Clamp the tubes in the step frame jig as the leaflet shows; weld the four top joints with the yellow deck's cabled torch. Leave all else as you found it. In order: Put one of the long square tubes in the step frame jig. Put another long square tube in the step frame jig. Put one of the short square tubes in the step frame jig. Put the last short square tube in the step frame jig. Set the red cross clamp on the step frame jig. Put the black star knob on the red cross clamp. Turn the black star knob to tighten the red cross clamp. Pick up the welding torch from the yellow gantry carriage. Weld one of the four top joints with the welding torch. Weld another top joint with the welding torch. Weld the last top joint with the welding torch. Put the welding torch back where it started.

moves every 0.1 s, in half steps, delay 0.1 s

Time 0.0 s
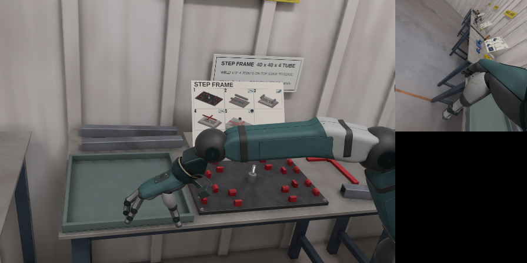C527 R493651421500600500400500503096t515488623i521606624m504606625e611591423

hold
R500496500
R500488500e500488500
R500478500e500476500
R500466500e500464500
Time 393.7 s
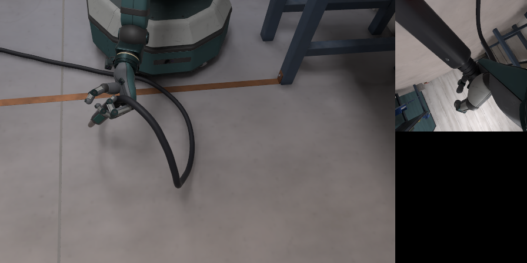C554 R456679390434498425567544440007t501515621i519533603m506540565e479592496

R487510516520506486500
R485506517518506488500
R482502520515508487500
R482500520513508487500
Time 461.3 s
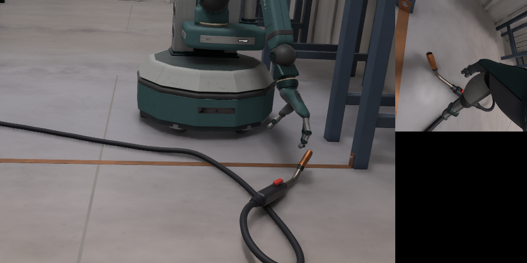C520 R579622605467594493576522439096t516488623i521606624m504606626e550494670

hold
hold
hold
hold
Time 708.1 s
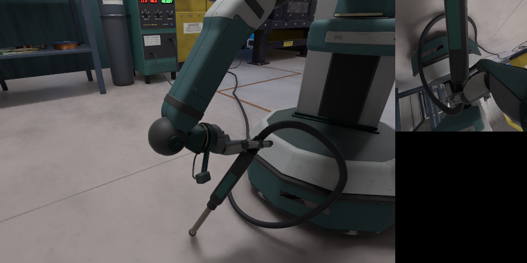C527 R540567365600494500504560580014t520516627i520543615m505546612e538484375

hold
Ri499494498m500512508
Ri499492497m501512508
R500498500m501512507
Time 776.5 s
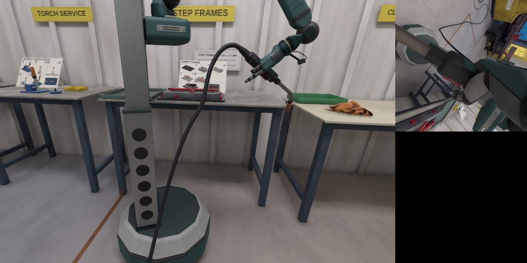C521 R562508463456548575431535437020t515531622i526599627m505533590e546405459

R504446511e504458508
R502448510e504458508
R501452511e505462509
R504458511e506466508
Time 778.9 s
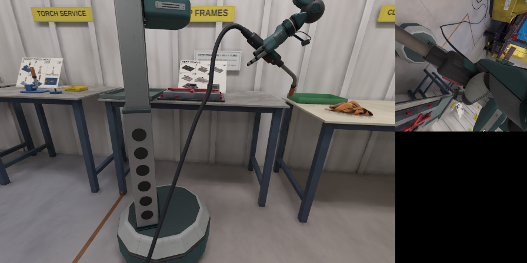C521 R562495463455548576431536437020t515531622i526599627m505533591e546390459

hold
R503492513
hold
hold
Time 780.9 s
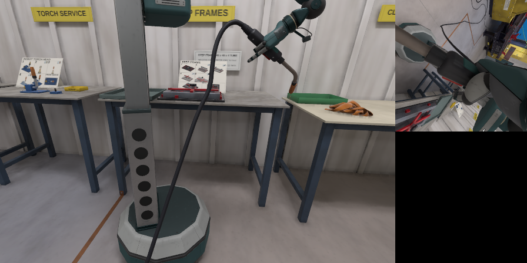C521 R562491463455548575431536437020t515531622i526599627m505533591e546386459

B501500497
B502500492
B504500485
B506500479
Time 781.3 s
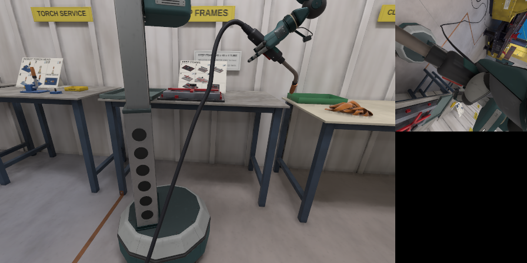C521 R563491460458548577430536439020t515531622i526599627m505533591e546386458

B508500472
R504494511 B509500466
B511500460
B512499454
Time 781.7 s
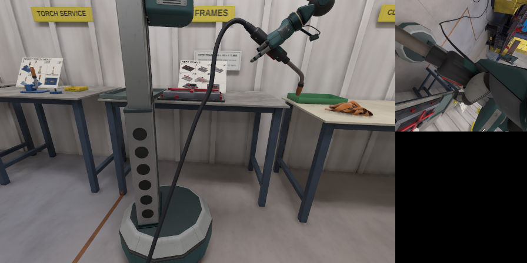C521 R565491450465548581424536446020t515531622i526599627m505533591e548387450

R505494509 B514499448
R505494509 B515499444
B517499440
R504492511493502512500 B518499434
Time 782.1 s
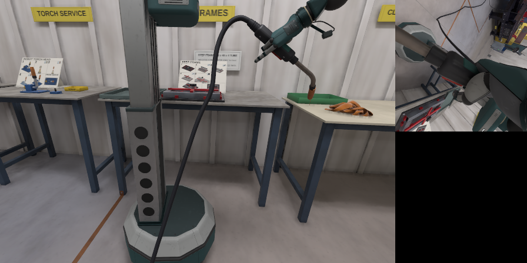C521 R565492435477548585417536458020t515531622i526599627m505533591e548387436

B519499430
B520499426
B521498422
R506494508496500512500 B522498419
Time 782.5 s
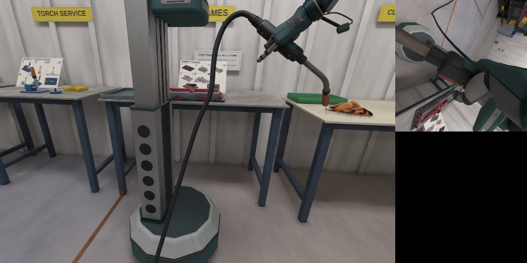C521 R561491414496548588409535477020t515531622i526599627m505533591e545387418

B523498418
B524498417
B524498414
R508494506497500510500 B524498412
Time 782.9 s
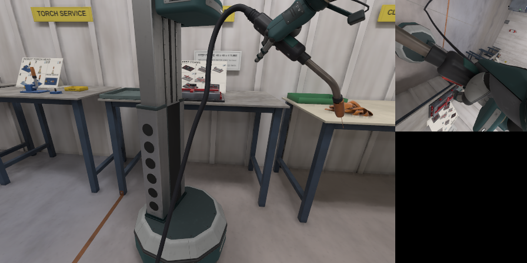C521 R551491387521548585406535503020t515531622i526599627m505533590e537387398

R508494506 B524498411
B524498412
B524498412
B524498413
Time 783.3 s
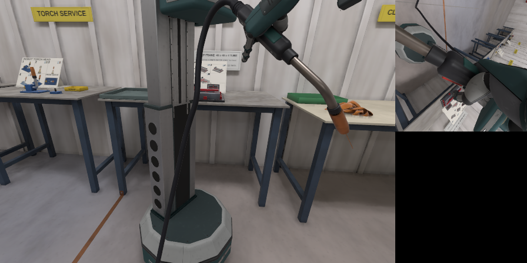C521 R536492369540549578410536524020t515531622i526599627m505533590e524386381

R509494505501500511500 B524498414
B523498416
B522498417
B522498420
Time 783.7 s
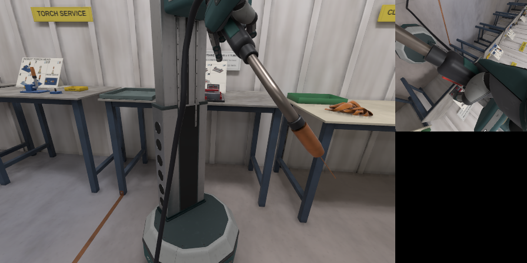C521 R517492353557549565418536545020t515531622i526599627m505533590e508386368

R510492503504500511500 B521498423
B520498427
R512494502504500508500 B519498431
B518498436
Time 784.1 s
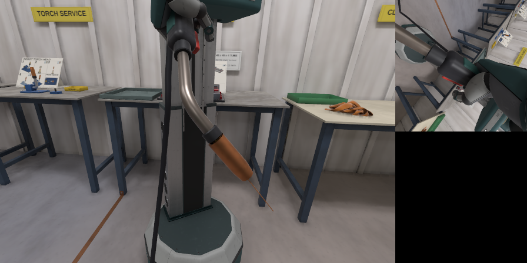C521 R497492344570550551430536562020t515531622i526599627m505533590e491385360

B516498441
B515499445
B514499450
R511494499511498506500 B512499455
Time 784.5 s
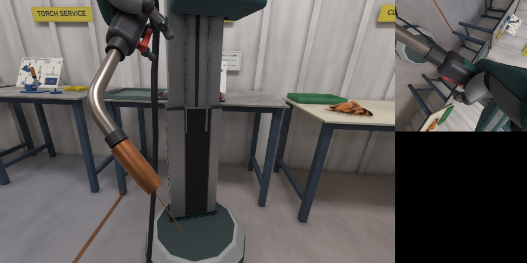C521 R479492339578550537442536573020t515531622i526599627m505533590e478385356

B511499460
B509499467
R510492498512500504500 B507499473
B505499479
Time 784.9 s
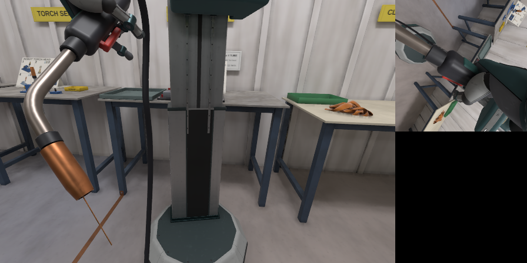C521 R470492338581549531449534579020t515531622i526599627m505533590e470386355

B504499485
R510494498510498503500 B502499492
B500499496
B500499495
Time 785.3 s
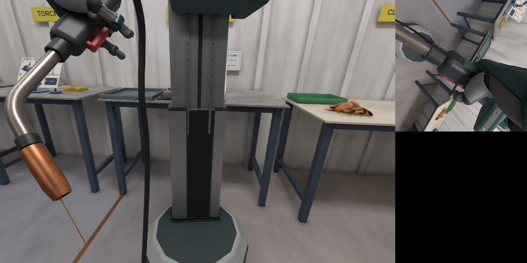C521 R469492337582549530450534580020t515531622i526599627m505533590e468387355

B500499491
B500499487
B500499483
B500499478
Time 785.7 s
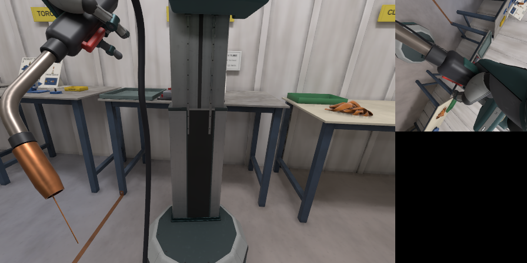C521 R464492339583549527454534582020t515531622i526599627m505533590e465387356

B500499474
B500499470
B500499467
B500499463
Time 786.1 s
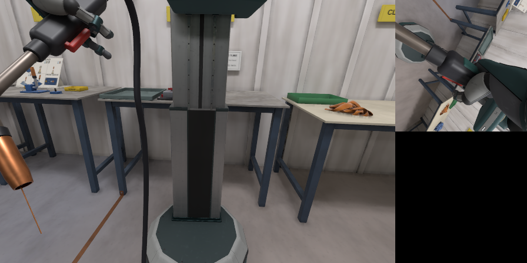C521 R455492343585549519461534586020t515531622i526599627m505533590e457387359

R507494498 B499499458
B499499454
B500499450
R505492497 B500499447
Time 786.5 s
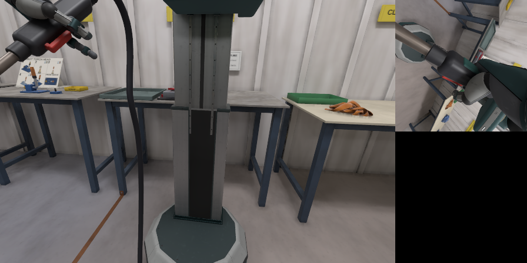C521 R442492351587548507474534590020t515531622i526599627m505533590e447387366

B500499444
R507494495 B499499441
B499499438
B499499434
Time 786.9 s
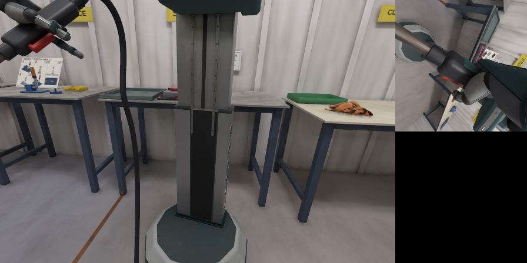C521 R429491360587548494488534593020t516531622i526599627m505533590e435387376

B500499430
B499499428
B499499426
R507494495 B499499423
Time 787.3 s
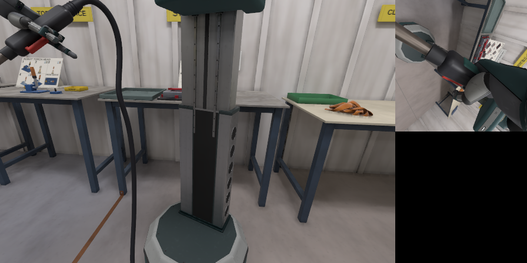C521 R413491377584548476507534594020t516531622i526599627m505533590e422387392

B500499420
B499499419
B499499417
R503494493510498498500 B499499415
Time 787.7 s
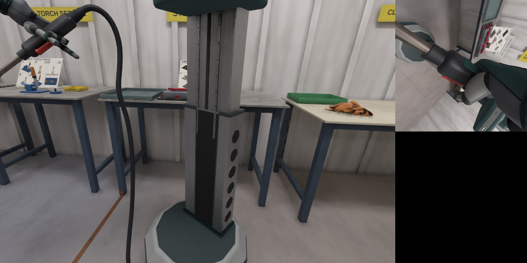C521 R400492400576548457529534590020t516531622i526599627m505533590e413387412

B499499413
B499498413
B499498411
B499498410
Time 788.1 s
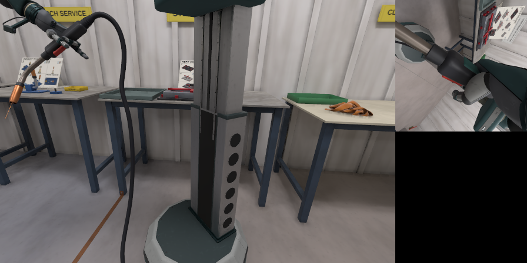C521 R393492428562549439551533579019t516531622i526599627m505533590e408387436

B498498410
B498498409
B499498408
B499498408
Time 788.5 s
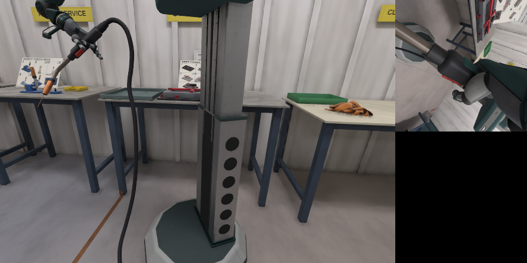C521 R393492461541549423572533560019t516532622i526599627m505533591e409387461

B498498410
B497498410
B498498409
R498492490503496493500 B498497408
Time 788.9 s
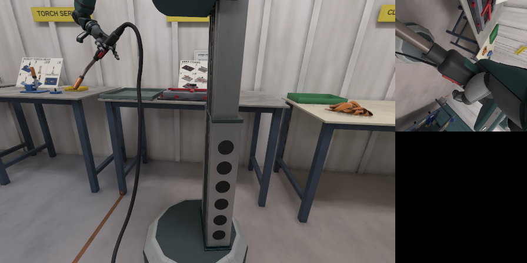C521 R400492485523549416584533542019t516532622i526599627m505533591e417387484

R495492491503496493500 B498497411
B498497412
R495492491503496493500 B498497413
B498497415
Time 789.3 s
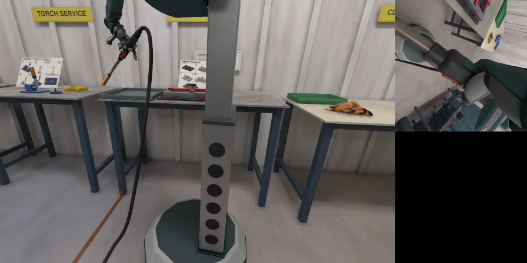C521 R415492509500550414592534520019t516532622i526599627m504533591e431386504

B499497417
B499497418
R489492491499494492500 B499497421
B499497423
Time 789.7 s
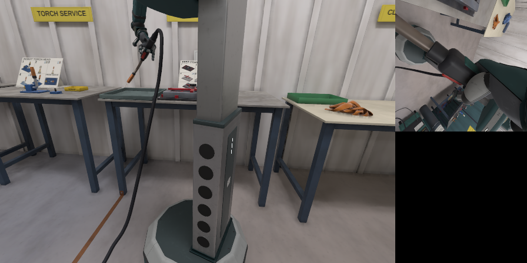C521 R433492528479551417594534497019t516532622i526599627m504533591e448385519

B500497426
R488492493 B500497428
B500496432
B499496435
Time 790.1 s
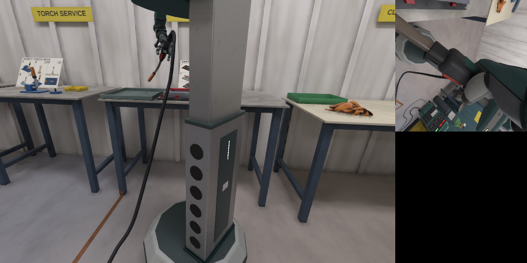C521 R453492541462551423591534477019t516532622i526599627m504533591e465385529

B499496438
R485492496497492495500 B500496440
B500496443
B500496448
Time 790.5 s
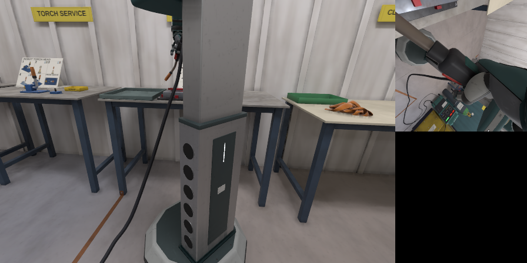C521 R473492548448553433585536462019t516532622i526599627m504534592e481384533

R484492497 B500496451
R484490497491494492500 B501496455
B500496460
B500496464
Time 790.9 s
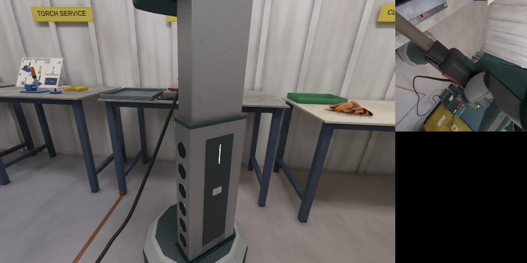C521 R485492551440553440580536452019t516532622i526599627m504534592e494384536

B499496467
B499496471
B499496476
B499496479
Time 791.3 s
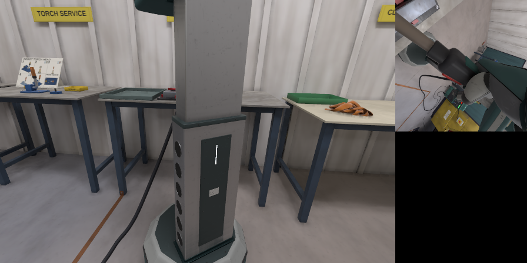C521 R495492552435553446575536445020t516532622i526599627m504534592e502383536

R482490503488494496500 B498496484
R480490502 B498496488
B498496491
hold
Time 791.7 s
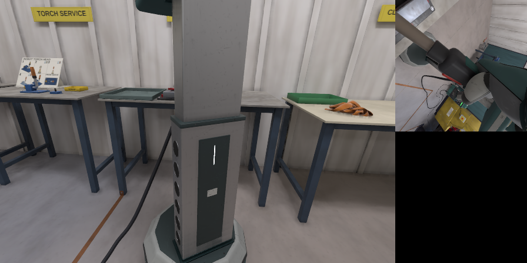C521 R499492552433553448573536443020t516532622i526599627m504534592e505383536

B506496499
B521496501
B537497510
R479496516487492497500 B545498522
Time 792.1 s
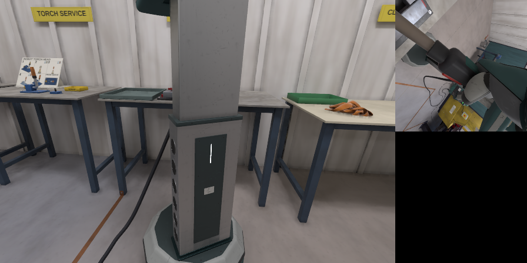C521 R500491559431554451571537440020t516532622i526599627m504534592e505383543

B546499522
B538499521
B522499519
hold
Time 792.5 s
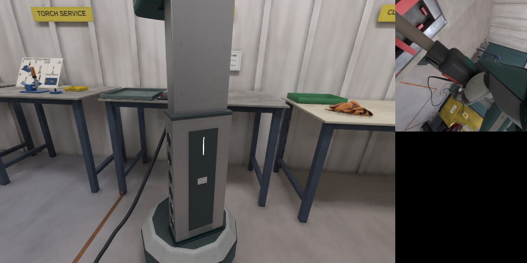C521 R490492576433554449573536442020t516532622i526599627m504534592e497382558

hold
hold
hold
hold
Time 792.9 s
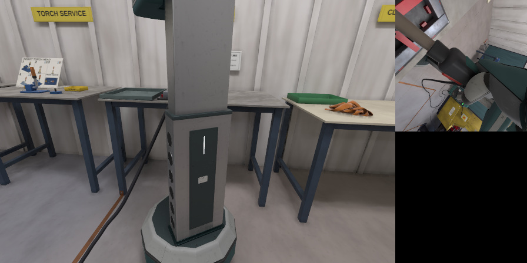C521 R489492575434554448574536443020t516532622i526599627m504534593e495382558

hold
hold
hold
R483492505
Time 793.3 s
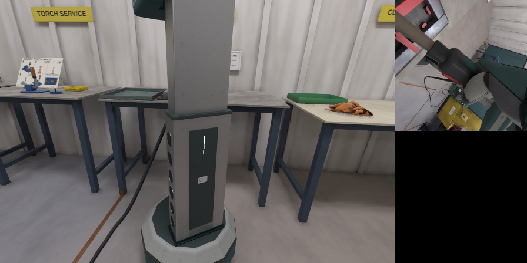C521 R489492574433554448574536443020t516532622i526599627m504534593e495382558

hold
R503492503505500494500 B500500500
R503492500
hold
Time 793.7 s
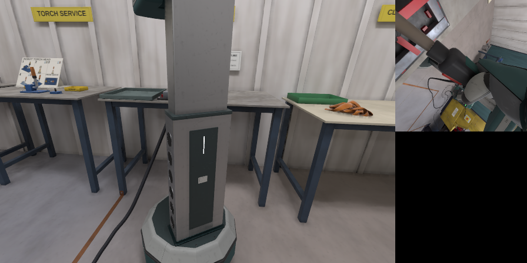C521 R492492574433558455572540444020t516532622i526599627m504535593e498377557

hold
hold
hold
hold
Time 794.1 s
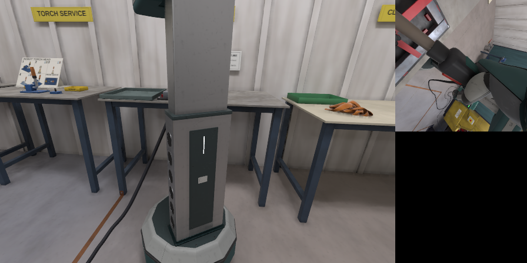C521 R491492574433559455573540444020t516532622i526599627m504535593e497377557

hold
hold
hold
hold
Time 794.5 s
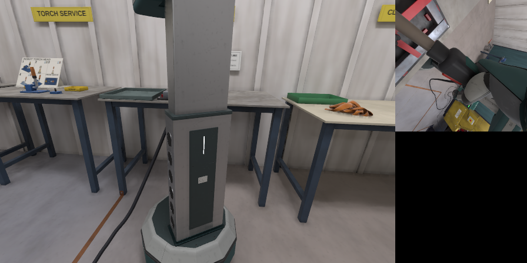C521 R492492574433559455573540444020t516532622i526599627m504535593e497377557

hold
hold
hold
hold
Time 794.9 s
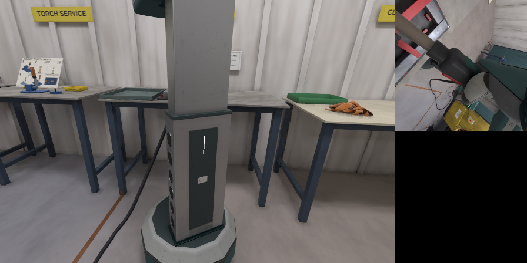C521 R492492574433559455573540444020t516532622i526599627m504535593e497377557

hold
hold
hold
hold
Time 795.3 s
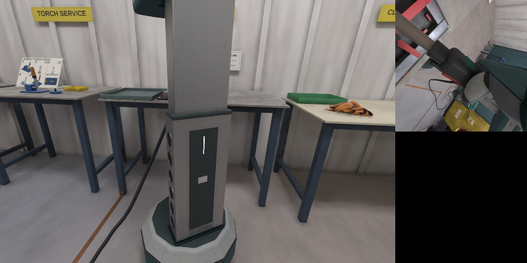C521 R492492574433559455573540444020t516532622i526599627m504535593e497377557

hold
hold
hold
hold
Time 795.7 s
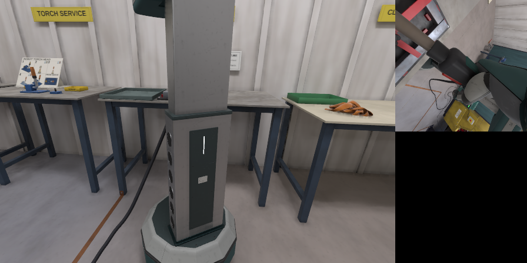C521 R492492574433559455573540444020t516532622i526599627m504535593e497377557

hold
hold
hold
hold
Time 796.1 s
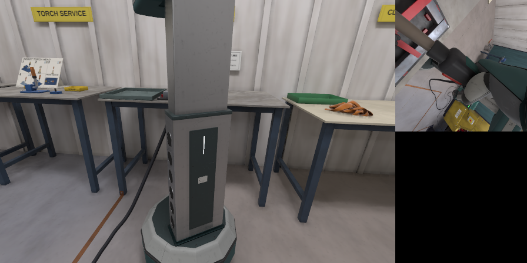C521 R492492574433559455573540444020t516532622i526599627m504535593e497377557

hold
hold
R497480510487498497500
R511470514487502497500
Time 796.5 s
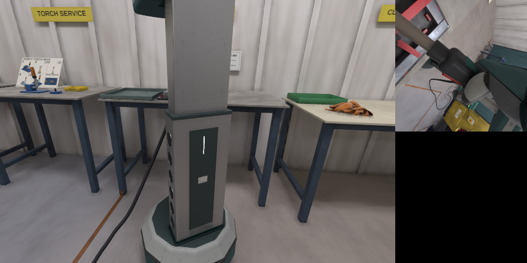C521 R492492575432559456572540444020t516532622i526599627m504535593e498377556

R528458520485506496500
R535450523485510496500
R537446527487510494500
R535448526485510496500
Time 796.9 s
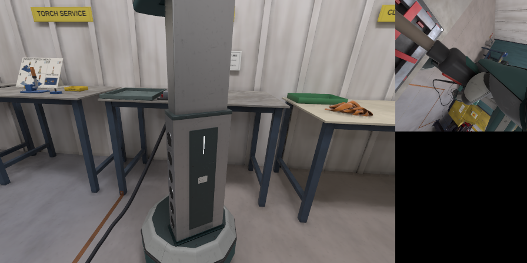C521 R504483578428560464565540436020t516532622i526599627m504535593e505373554

R535448526485508496500
R535446526485508496500
R536446529485508496500
R534448528484508497500
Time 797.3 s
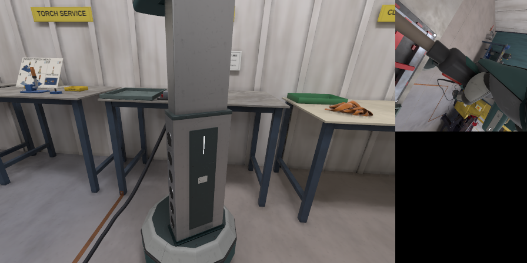C521 R514475582426561471560539430020t516532622i526599627m504535593e512371551

R534448528484508497500
R536446529484508497500
R536446529484508500500
R537446527484506500500
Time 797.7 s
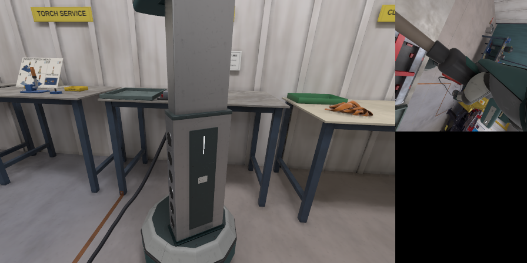C521 R526465586425562479553538424020t516532622i526599627m504535593e517370549

R537448527484508500500
R534448528484508500500
R530452527484506500500
R522458523483504502500
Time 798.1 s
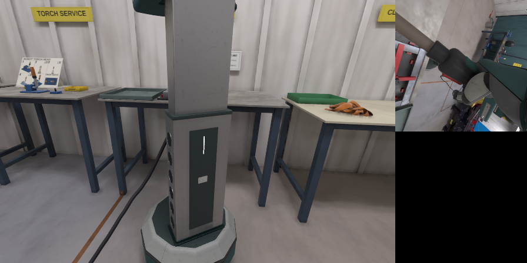C521 R535458589424563484548538421020t516532622i526599627m504535593e522372547

R506470518483502502500
hold
R483488512
hold
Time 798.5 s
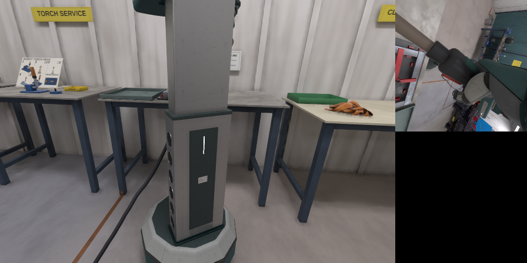C521 R538455591424564486546537419020t516532622i526599627m504535593e523373547

hold
R485484509
hold
hold
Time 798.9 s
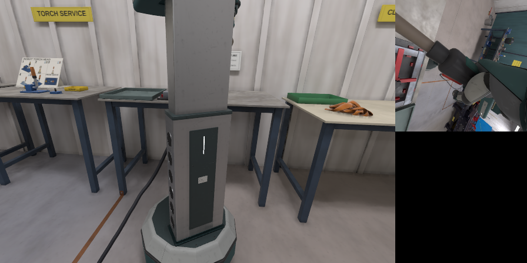C521 R538454590424564486546537419020t516532622i526599627m504535593e523373547

R484490510
hold
hold
R477498507480498502500
